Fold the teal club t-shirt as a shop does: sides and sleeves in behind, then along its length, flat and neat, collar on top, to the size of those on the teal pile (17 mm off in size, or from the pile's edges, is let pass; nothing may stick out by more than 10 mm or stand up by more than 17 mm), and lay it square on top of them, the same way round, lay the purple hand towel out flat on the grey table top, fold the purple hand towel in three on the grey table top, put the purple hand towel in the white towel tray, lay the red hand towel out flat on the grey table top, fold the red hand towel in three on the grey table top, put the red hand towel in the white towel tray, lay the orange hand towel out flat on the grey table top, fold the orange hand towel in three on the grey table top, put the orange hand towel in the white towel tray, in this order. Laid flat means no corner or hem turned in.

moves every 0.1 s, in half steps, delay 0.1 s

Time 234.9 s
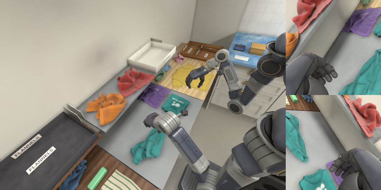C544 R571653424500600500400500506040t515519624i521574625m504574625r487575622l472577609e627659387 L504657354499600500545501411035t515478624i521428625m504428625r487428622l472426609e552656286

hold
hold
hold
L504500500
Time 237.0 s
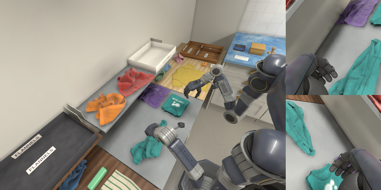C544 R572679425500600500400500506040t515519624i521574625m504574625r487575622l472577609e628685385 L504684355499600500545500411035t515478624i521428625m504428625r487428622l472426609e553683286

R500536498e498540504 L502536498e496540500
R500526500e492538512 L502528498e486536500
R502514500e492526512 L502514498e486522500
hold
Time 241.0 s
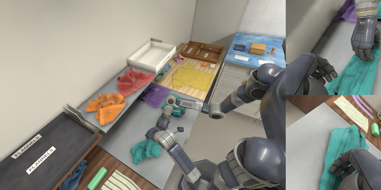C544 R522729392500600500445500417040t515519624i521574625m504574625r487575622l472577609e607687398 L504692355499600500545500411035t515478624i521428625m504428625r487428622l472426609e551690285

R502518500
R502516500
R502510498
R502502498
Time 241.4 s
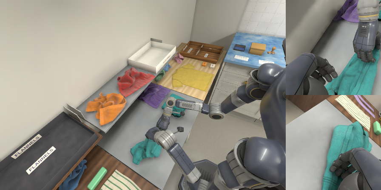C544 R522733392500600500445500417040t515519624i521574625m504574625r487575622l472577609e607687397 L504692355499600500545500411035t515478624i521428625m504428625r487428622l472426609e551690285

hold
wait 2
Rr500497500l500497500
Rt500507499i500497499m500498499r500494500l500494500
Rt501514498i500493499m500496499
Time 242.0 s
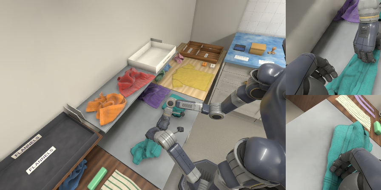C544 R522733392500600500445500417040t515519624i521574625m504574625r487573622l472575609e607687397 L504692355499600500545500411035t515478624i521428625m504428625r487428622l472426609e551690285

R502500500t501517497i500491499m500495499
Rt501513497i500492499m500495499r500498500l500498500
Rt500509498i500494499m500495500r500496500l500496500
Ri500495499m500495500r500495500l500495500
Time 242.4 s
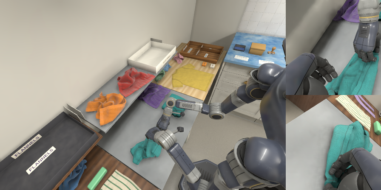C544 R522733392500600500445500417015t516536621i521565624m504569624r487568622l472570609e607687397 L504692355499600500545500411035t515478624i521428625m504428625r487428622l472426609e551690285

Rt500504500l500496500
Ri500497500m500496500r500496500l500496500
Rt500503499i500497500r500497500l500497500
Rt500503499i500496500m500496500r500496500l500497500
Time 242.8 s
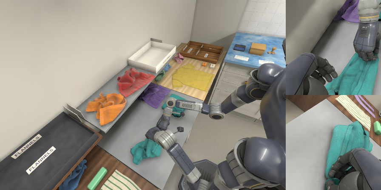C544 R522733392500600500445500417006t516541621i521560623m504564624r487563622l472565609e607687397 L504692355499600500545500411035t515478624i521428625m504428625r487428622l472426609e551690285

Rt500504499r500497500l500497500
Ri500497499m500497499r500497500
Rt500505499i500496499m500497499l500497500
Rr500498500
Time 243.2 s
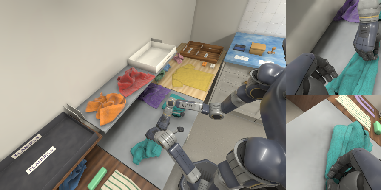C544 R522733392500600500445500417001t516543621i521559624m504560624r487559622l472560609e607687397 L504692355499600500545500411035t515478624i521428625m504428625r487428622l472426609e551690285

Ri500495499m500498500
Rt500505498m500497500r500498500l501498500
Rt500506498i500494499
Rr500498500
Rt501507498i499494498m500497499l500499500
Ri499493498r500498500l500498500
Rt501508497
Rm500496499
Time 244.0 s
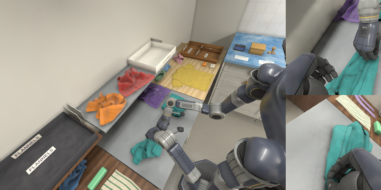C544 R522733392500600500445500417000t516543622i521558625m504558624r487555622l473556609e607687397 L504692355499600500545500411035t515478624i521428625m504428625r487428622l472426609e551690285

Ri500492497r500499500
hold
Rt501509497r500499500l500499500
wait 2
R506488498
R508478498m501496498r500499500
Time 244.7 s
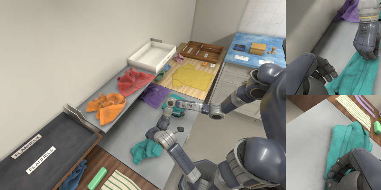C544 R522733392500600500445500417000t516543622i521558625m504558625r487554622l473555609e607687397 L504692355499600500545500411035t515478624i521428625m504428625r487428622l472426609e551690285

R508474498
R510474498
R510474496
R510474496
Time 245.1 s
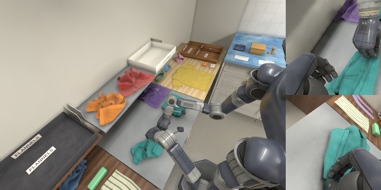C544 R524728392500600500445500417000t516543622i521558625m504558625r487553622l473555609e608688397 L504692355499600500545500411035t515478624i521428625m504428625r487428622l472426609e551690285

R510474498
R508474498
R508474498
R508474498
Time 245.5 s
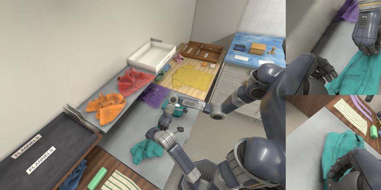C544 R525721391500600500445500417000t516543622i521558625m504558625r487553622l473555609e609688397 L504692355499600500545500411035t515478624i521428625m504428625r487428622l472426609e551690285

R510474498
R508476498
R506486498
hold
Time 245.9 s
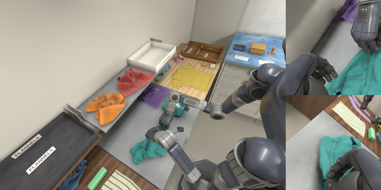C544 R527717391500600500445500417000t516543622i521558625m504558625r487553622l473555609e609688397 L504692355499600500545500411035t515478624i521428625m504428625r487428622l472426609e551690285

hold
hold
hold
hold
R514496494504502504500
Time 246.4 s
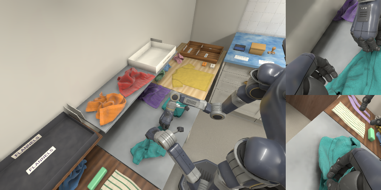C544 R527717391500600500445500417000t516543622i521558625m504558625r487553622l473555609e609688397 L504692355499600500545500411035t515478624i521428625m504428625r487428622l472426609e551690285

R526494490508502510500
R532494490508502512500
R532494490508502512500
R532496492508504512500
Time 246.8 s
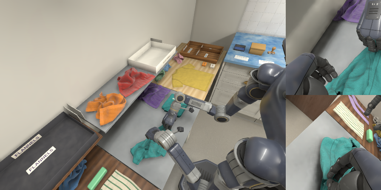C544 R532716389492599506443500418000t516543622i521558625m504558625r487553622l473555609e617691392 L504691355499600500545500411035t515478624i521428625m504428625r487428622l472426609e551690285

R530496492508504510500
R530496490508502510500
R530496490510502512500
R530496490510502512500
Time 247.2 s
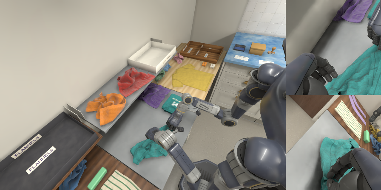C544 R538715388483598513441501419000t516543622i521558625m504558625r487553622l473555609e627693385 L504692355499600500545500411035t515478624i521428625m504428625r487428622l472426609e551690285

R530496490508502510500
R530496490508502510500
R530496490508504512500
R532496490508504512500
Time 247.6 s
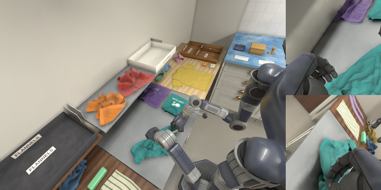C544 R544714386475595519439500420000t516543622i521558625m504558625r487553622l473555609e637693377 L504692355499600500545500411035t515478624i521428625m504428625r487428622l472426609e551690285

R532496490508502510500
R530496490508502510500
R526496492508502510500
R518496496506502506500
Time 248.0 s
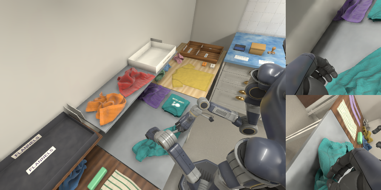C544 R550713384468591525438500422000t516543622i521558625m504558625r487553622l473555609e647691369 L504692355499600500545500411035t515478624i521428625m504428625r487428622l472426609e551690285

R508498498
hold
hold
hold
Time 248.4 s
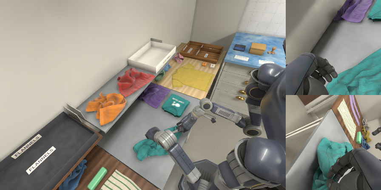C544 R551713384468591527438501422000t516543622i521558625m504558625r487553622l473555609e648691368 L504692355499600500545500411035t515478624i521428625m504428625r487428622l472426609e551690285

R502500498500500502500
hold
R502500498
hold
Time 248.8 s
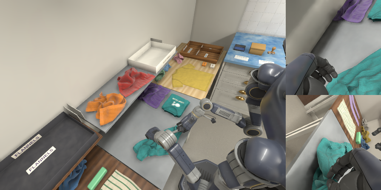C544 R551713384467591527438500422000t516543622i521558625m504558625r487553622l473555609e648691367 L504692355499600500545500411035t515478624i521428625m504428625r487428622l472426609e551690285

hold
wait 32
R502498500494500504500 L508504502502512500500
R502498500490500508500 L514510504504522500500
R502500502490500508500 L514514506504524500500
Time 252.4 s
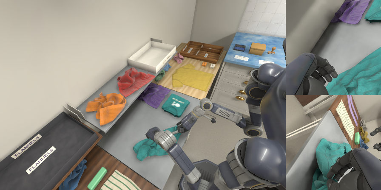C544 R551713384464591523438495422000t516543622i521558625m504558625r487553622l473555609e649690366 L506693355500600501537501407035t515478624i521428625m504428625r487428622l472426609e552690285

R504500502490500508500 L516514506504524500500i500499500m500499500r500499500l500499500
R504500500488500510500 L516514504504526500500
R504500502488500510500 L514512504504526500500t500501500m500499500
R502500502490500508500 L514512504504524500500
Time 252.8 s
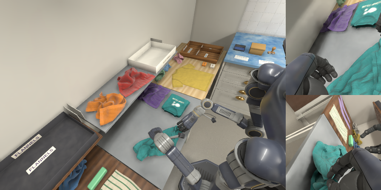C544 R551713384458589514438483423000t516543622i521558625m504558625r487553622l473555609e650690363 L509696357500600505516505401037t515479624i521427625m504427625r487427622l472425609e554691285

R502500502490500508500 L514514504504524500500
R504500500490500510500 L516514506506526500500
R504498500490500510500 L516512506506526498500m500499500r500499500l500499500
R504500502488500508500 L514512504504524500500
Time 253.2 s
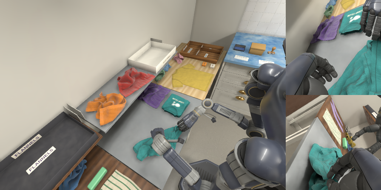C544 R551713384452587508440474424000t516544622i521558625m504558625r487553622l473555609e651689361 L512699358502600508499508400037t515479624i521427625m504427625r487426622l472425609e555691285

R502500502488500508500 L514512504504524500500t500501500i500499500
R502500500490500510500 L516514506504526500500
R504500500490500510500 L514514504504526500500
R504500502488500508500 L514512504504524500500
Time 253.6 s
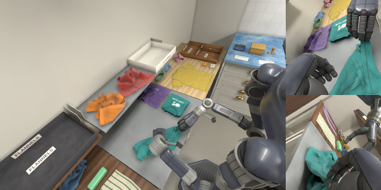C544 R551713384446584500442463428000t516544622i521558625m504558625r487553622l473555609e651689360 L515703360504599511478511403039t515480624i521426625m504426625r487426622l472424609e554691284

R502500502488500508500 L514512506504524500500t500501500m500499500r500499500l500499500
R502500500490500510500 L514514506504524500500
R504500500490500508500 L514512504504524500500
R504500500494500504500 L510506502
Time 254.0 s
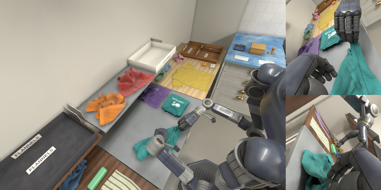C544 R551713384441581494444454431000t516544622i521558625m504558625r487553622l473555609e651688359 L517705361506599513462514408040t514480624i521426625m504425625r487425622l472423609e551690284

L504502500500504500500
hold
L502498500
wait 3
L500498508496486498500t501500500m500501499r500501500l500501500
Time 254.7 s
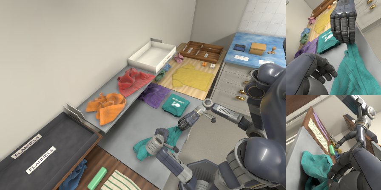C544 R551713384441580493445454431000t516544622i521558625m504558625r487553622l473555609e650688359 L517706361506599513461514409040t514480624i521426625m504425625r487425622l472423609e551690285

L498500516490472496500m500501500
L500500518488468496500t501495500i500502500m500502500
L500500518488466496500t500499500i500501500r500501500l500501500
L500500516490466496500t500496500i500502500
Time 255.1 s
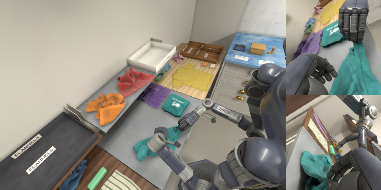C544 R551713384441580493445454431000t516544622i521558625m504558625r487553622l473555609e650688359 L517706364507600507480508402036t515478624i521427625m504427625r487426622l472424609e552690286

L502500514490468496500t500501500i500499500r500502500l500501500
L502500514488468496500t500497500i500502500m500501500
L502500514488466496500t500501500i500499500m501500500l500501500
L500500514488466496500t500497500i500502500m500501500
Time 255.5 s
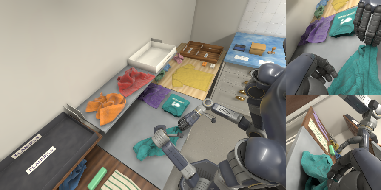C544 R551713384441580493445454431000t516544622i521558625m504558625r487553622l473555609e650688359 L517706367510600500505499400034t515477624i521428625m504428625r487428622l472425609e552690288

L502502514488468496500t500501500i500499500m500499500r500501500l500502500
L502502512488468496500t500496500i500502500m500501500e488496506
L504502512490466496500t500501500e486496506
L504502510490466496500t500496500i500502500e486496510
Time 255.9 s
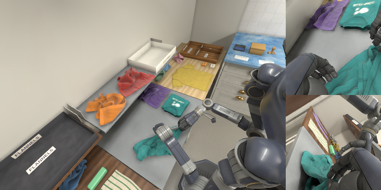C544 R551713384441580493445454431000t516544622i521558625m504558625r487553622l473555609e650688359 L517707371515599493533489406031t516475624i521429625m504429625r487429621l472427609e549690289

L504504510488468496500t499501500m500502500r500501500l500501500e486494514
L504504510488468496500t500497500i500501500m500501500
L504504510488466496500t500501500m500502500r500501500
L504504508488466496500t500497500i500501500m500501500r500501500
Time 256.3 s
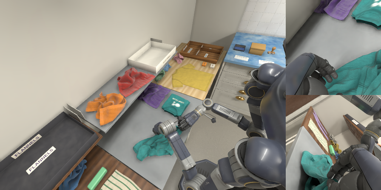C544 R551713384441580493445454431000t516544622i521558625m504558625r487553622l473555609e650688359 L518708373519598489552480417029t515474624i521430625m504430625r487429621l472428609e546688293

L504504508488468496500t500501500i500499500m499500500r500501500l501501500
L504504508488468496500t500497500i500502500m500501500
L504504506488466496500t500501500i500499500m500499500r500501500l500502500
L504506506490466496500t500497500i500502500m500501500l500501500
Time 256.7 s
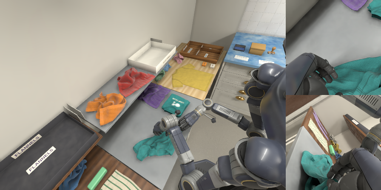C544 R551713384441580493445454431000t516544622i521558625m504558625r487553622l473555609e650688359 L518709374526596486570471435027t515473624i521431625m504431625r487430621l473429609e543687298

L506506508490468494500t500501500m500502500r500501500l500501500
L506506506488468494500t500497500m500501500r500501500
L504506506488468496500t500502500m500501500l500501500
L506510504492478496500r500501500
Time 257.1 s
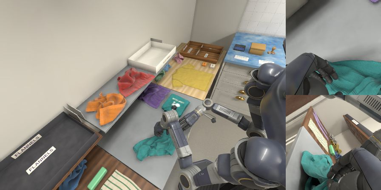C544 R551713384441580493445454431000t516544622i521558625m504558625r487553622l473555609e651688359 L520710376534593485583463458024t515472624i521432625m504432625r487432621l472430609e540685303

L510514502494490492500t500501500
L514520500496496490500i500501500m500501500
L514524500498496492500
L516528498498496492500
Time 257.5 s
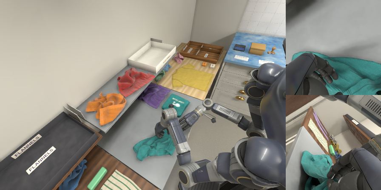C544 R551713384441580493445454431000t516544622i521558625m504558625r487553622l473555609e651688359 L522714377540590484584457466025t515473624i521433625m504433625r487432621l472430609e541685305

L516528496496496492500i500499500r500501500l500501500
L514526496496496492500t500496500i500502500m500501500
L512524498498496492500t500501500i500499500m500499500
L508520498t500497500i500502500m500501500
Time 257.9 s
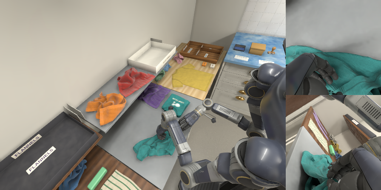C544 R551713384441580493445454431000t516544622i521558625m504558625r487553622l473555609e651688359 L525721376547587483582450471022t515471624i521434625m504434625r487433621l472431609e543686304

L508516496t500502500i500500501m500500501
L508514496m500501500
L506512498
L506512498i500500499
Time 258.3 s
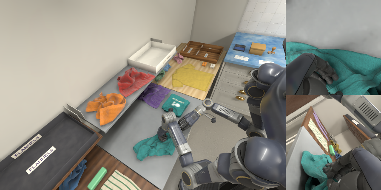C544 R551713384441580493445454431000t516544622i521558625m504558625r487553622l473555609e650688359 L527724376547587484581450471024t515472624i521434626m504434625r487433621l472431609e545687303

L506512498m500499500
hold
hold
L500498498
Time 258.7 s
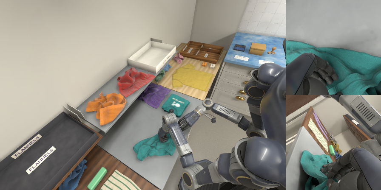C544 R551713384441580493445454431000t516544622i521558625m504558625r487553622l473555609e650688359 L527726376547587484582450471024t515473624i521434625m504433625r487433621l472431609e546687303

hold
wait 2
L504500498t500498500m500501500r500505500l500505500
L506502498t500491498i500503499m500503499
L506502498t501485496i500507498m500504498
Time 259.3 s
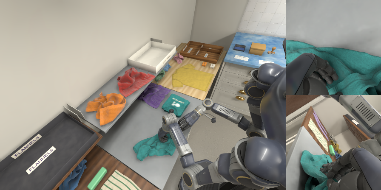C544 R551713384441580493445454431000t516544622i521558625m504558625r487553622l473555609e650688359 L528726376547587484582450471017t515468623i521436624m504435625r487438621l472435609e546687303

L504500498t501485495i500508498m500504498r500502500l500502500
L504500498t501490497m500503499l500502500
L504500496i500503500m500502500r500502500
L506500498i500502500m500502500l500502500
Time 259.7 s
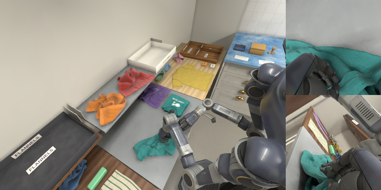C544 R551713384441580493445454431000t516544622i521558625m504558625r487553622l473555609e650688359 L528726375547587484582450471001t516456620i521442623m504439623r487439621l472437609e546688302

L506500498t500498500i500503500m500502500r500502500l500502500
Lt500497499m500503500r500502500l500502500
L502500498i500503499r500502500l500502500
L502500498t500496499i500504499m500502500r500503500l501502500
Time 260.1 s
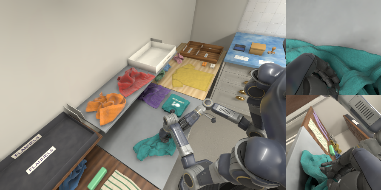C544 R551713384441580493445454431000t516544622i521558625m504558625r487553622l473555609e650688359 L529726375547587484582450471000t516455620i521443624m504442623r487442621l472440609e547688302

Lm500502500
L502500498l500502500
Lt500496499i499505499m500502500r500501500
L502500498r500501500l500502500
Lt501496499r500502500
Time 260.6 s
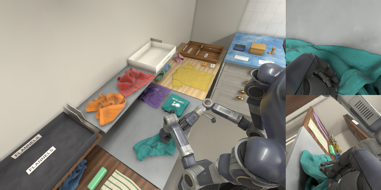C544 R551713384441580493445454431000t516544622i521558625m504558625r487553622l473555609e650688359 L529727375547587484582450471000t515453620i520444624m504444624r487444621l472443609e547688302

Lt501495499i500506498m500502500r500502500l500502500
hold
Lr500501500
Lt501495498i500506498m500502499r500502500l500502500
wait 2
L500498500m500502500
L496488504502502504500
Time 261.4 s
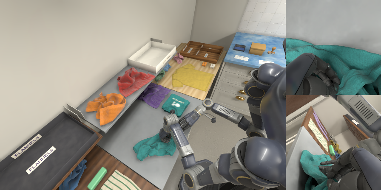C544 R551713384441580493445454431000t516544622i521558625m504558625r487553622l473555609e650688359 L529727375547587484582450471000t515453620i521445624m504446623r487448621l472446609e547688302

L490478506504502510500
L488474508504502512500t502494498e486494502
L488474508504502512500i499507498
L486474508506502512500r500501500
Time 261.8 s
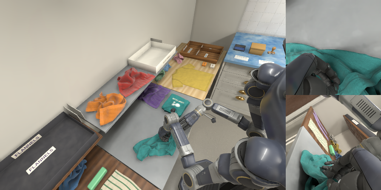C544 R551713384441580493445454431000t516544622i521558625m504558625r487553622l473555609e650688359 L526722377540591485585458468000t515452621i521445625m504446624r487448621l472446609e545687302

L488474510506502512500t500505504i500503501m500503501r500505500l500505500
L488474510504504512500
L488474508504504514500t500503503i500505500r501500500l501500500
L488474508506502512500t501496498i499506498m500502499r500497500
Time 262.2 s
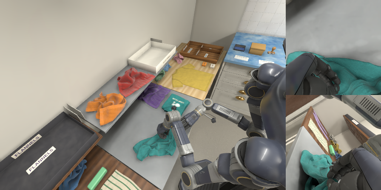C544 R551713384441580493445454431000t516544622i521558625m504558625r487553622l473555609e650688359 L523717379532594488587466465000t515457624i522446626m504448625r487452622l472450609e543686303

L490478506504502510500t501496498r500497500
L494488504l500499500
Lt501496499
L502500498
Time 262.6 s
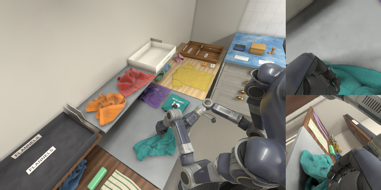C544 R551713384441580493445454431000t516544622i521558625m504558625r487553622l473555609e650688359 L520714380526596489589472463000t515457624i521447626m504449625r487449622l473447609e542686304

hold
Li500504499
L502500498500500498500
L500504500498500492500t501499499i500502499m500499500r500498500l500498500
L496508500494500488500t500504500i500498499m500496500r500496500l500495500
